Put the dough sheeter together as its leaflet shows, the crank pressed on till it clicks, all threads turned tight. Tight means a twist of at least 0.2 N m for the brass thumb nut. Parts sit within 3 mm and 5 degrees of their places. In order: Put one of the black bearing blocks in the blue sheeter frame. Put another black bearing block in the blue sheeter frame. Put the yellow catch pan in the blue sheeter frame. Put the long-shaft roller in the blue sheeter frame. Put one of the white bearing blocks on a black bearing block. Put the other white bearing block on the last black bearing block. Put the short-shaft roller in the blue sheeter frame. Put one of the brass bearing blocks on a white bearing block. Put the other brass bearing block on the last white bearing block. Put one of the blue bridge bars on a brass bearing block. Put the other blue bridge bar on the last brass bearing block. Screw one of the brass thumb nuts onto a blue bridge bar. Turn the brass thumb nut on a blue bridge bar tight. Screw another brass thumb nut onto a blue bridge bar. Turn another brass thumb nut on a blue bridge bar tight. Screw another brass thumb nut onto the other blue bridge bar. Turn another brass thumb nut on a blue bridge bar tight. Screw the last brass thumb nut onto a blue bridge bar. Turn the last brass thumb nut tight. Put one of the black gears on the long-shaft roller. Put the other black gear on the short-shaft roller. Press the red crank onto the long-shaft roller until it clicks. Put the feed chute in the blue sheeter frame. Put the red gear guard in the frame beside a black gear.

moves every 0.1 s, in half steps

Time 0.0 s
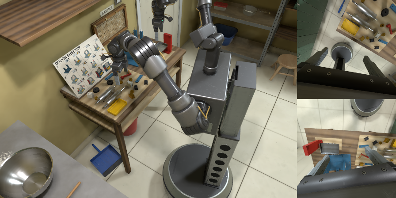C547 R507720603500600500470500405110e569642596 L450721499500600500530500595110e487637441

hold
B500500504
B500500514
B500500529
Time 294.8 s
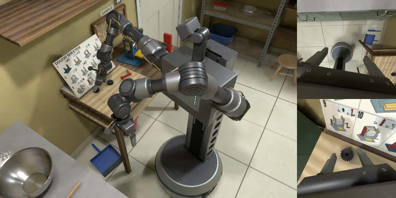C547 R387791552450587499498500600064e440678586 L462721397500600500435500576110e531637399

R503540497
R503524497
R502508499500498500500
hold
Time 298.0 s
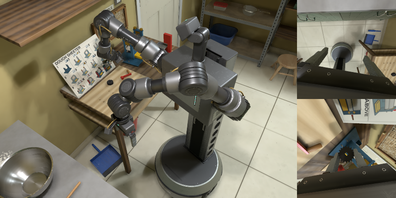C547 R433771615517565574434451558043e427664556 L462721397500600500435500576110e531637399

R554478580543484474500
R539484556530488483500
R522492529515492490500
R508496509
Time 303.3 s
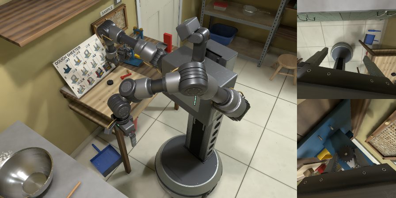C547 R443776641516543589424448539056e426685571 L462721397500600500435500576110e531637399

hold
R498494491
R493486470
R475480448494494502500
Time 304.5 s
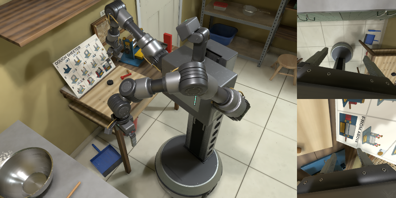C547 R415775616471582549412457519064e445655575 L462721397500600500435500576110e531637399

R472510429453450490500
R478512427453450487500
R484514425455450483500
R489514421456448479500
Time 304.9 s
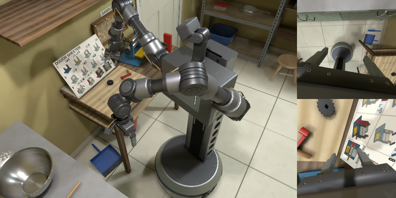C547 R410777601469595509405469499064e453653581 L462721397500600500435500576110e531637399

R494512421458450475500
R499510420460450471500
R503510422462450467500
R505510425466452466500
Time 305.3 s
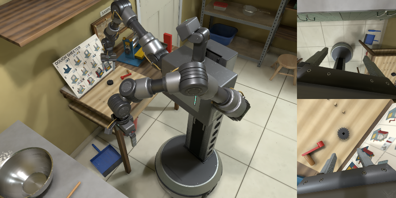C547 R410779585492596474406484470064e450659583 L462721397500600500435500576110e531637399

R508510428470454465500
R510508434476458465500
R509504451484468472500
R507502468490478479500
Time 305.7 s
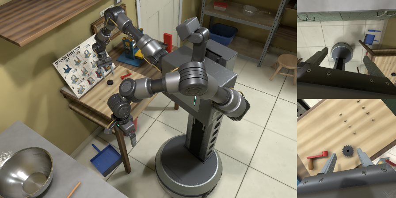C547 R411781572524589460416498445064e439667578 L462721397500600500435500576110e531637399

R504500486495490491500
hold
R500498500
hold
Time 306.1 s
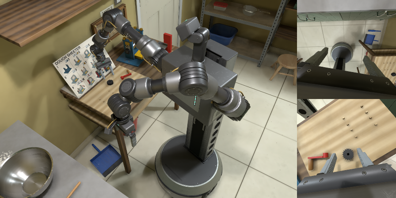C547 R412781570529587459419500441064e437669577 L462721397500600500435500576110e531637399

hold
hold
hold
R499500498
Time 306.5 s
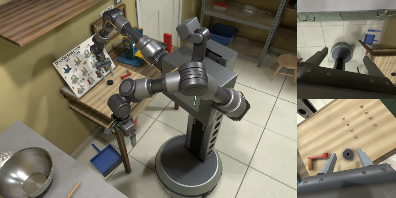C547 R412781570529587459419500441064e437669577 L462721397500600500435500576110e531637399

hold
hold
hold
R501518502
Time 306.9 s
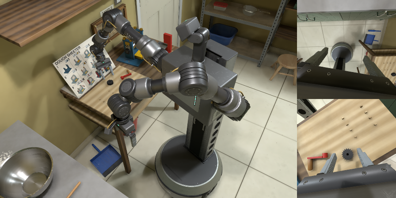C547 R412781570529587459419500441064e437669577 L462721397500600500435500576110e531637399

R501538502500498500500
R501552502
R500554500
R500550500
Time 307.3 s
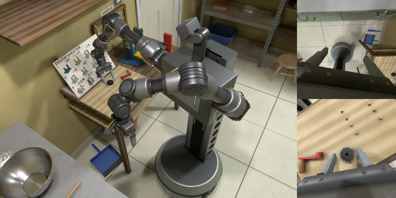C547 R412792570530586460419500441064e434677578 L462721397500600500435500576110e531637399

R500540500
R500524500
hold
hold
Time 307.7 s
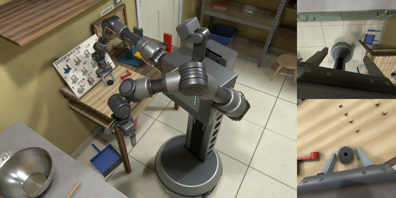C547 R412796570530587460419500441064e433682579 L462721397500600500435500576110e531637399

R503498500500500500460
R501498502500500500460
R500500500500500500460
R500500500500500500460
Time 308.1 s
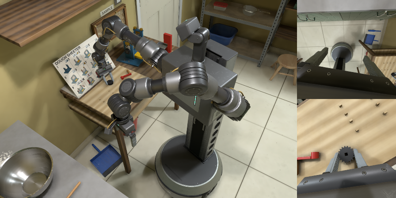C547 R412796570530587460419500441043e433682579 L462721397500600500435500576110e531637399

R502500499500500500490
R502500499500500500490
R500500500500500500490
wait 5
R500474500
R501446502503502500500
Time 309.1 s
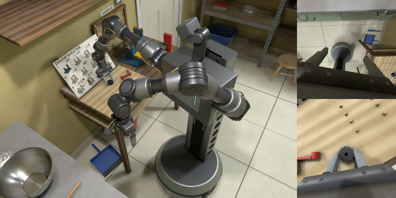C547 R412795570530586460419500441043e433680579 L462721397500600500435500576110e531637399

R503428513511508507500
R510426528519516513500
R517436548532526520500
R521452566542534522500
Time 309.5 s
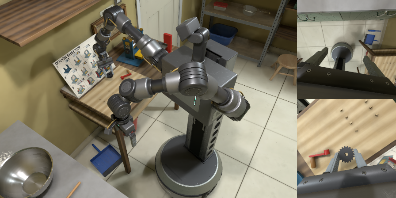C547 R413780576518594469413500450043e440662576 L462721397500600500435500576110e531637399

R525466573549538521500
R525470573551538520500
R526470575553538516500
R528468573554538512500
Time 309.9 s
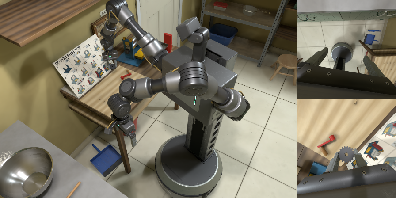C547 R418774592499600503403500477043e446649569 L462721397500600500435500576110e531637399

R530468574555538506500e477478438
R532468575555536503500e465492436
R533468574555536501500e455508436
R535466573554538496500e446522436
